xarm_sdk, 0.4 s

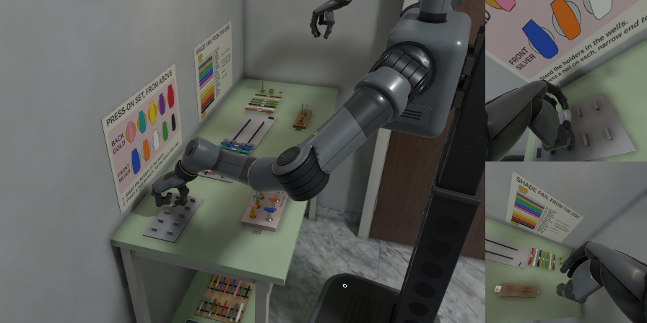R 437 -423 353, -1 0 -100, 97 -25 0, 22, tips 17 28 124, 25 66 125, 6 66 124, -13 40 66. L 613 354 29, -1 0 -100, -93 -37 1, 11, tips 17 -27 108, 26 -64 109, 6 -44 71, -13 -40 63. Base. Camera -5 1107 790, 38 -75 -54, -89 -45 0
right.set_servo_cartesian([436.5, -423.3, 352.7, -179.7, 0.2, 75.4])
right.set_gripper_position(191)
right.move_thumb(16.8, 27.8, 123.6)
right.move_index(25.2, 65.8, 124.7)
right.move_middle(5.6, 65.9, 124.1)
right.move_ring(-13.1, 40.3, 66.3)
left.set_servo_cartesian([613.3, 353.6, 28.9, 179.7, 0.3, -68.0])
left.set_gripper_position(93)
left.move_thumb(16.8, -27.0, 107.6)
left.move_index(25.5, -64.2, 109.1)
left.move_middle(5.6, -44.0, 71.2)
left.move_ring(-13.2, -40.2, 63.5)
base.move(0.0, 0.0, 0.0)

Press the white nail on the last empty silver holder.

right.set_servo_cartesian([436.6, -423.4, 352.7, -179.7, 0.2, 75.4])
right.set_gripper_position(194)
right.move_thumb(17.0, 26.9, 123.6)
right.move_index(25.3, 65.8, 124.7)
right.move_middle(5.6, 66.0, 124.0)
right.move_ring(-13.3, 40.3, 66.4)
left.set_servo_cartesian([613.4, 353.5, 43.7, 178.6, 0.1, -74.8])
left.set_gripper_position(71)
left.move_thumb(17.0, -28.6, 106.8)
left.move_index(25.6, -62.8, 108.7)
left.move_middle(5.6, -43.9, 71.8)
left.move_ring(-13.1, -40.3, 63.4)
base.move(0.1, 0.1, 0.0)
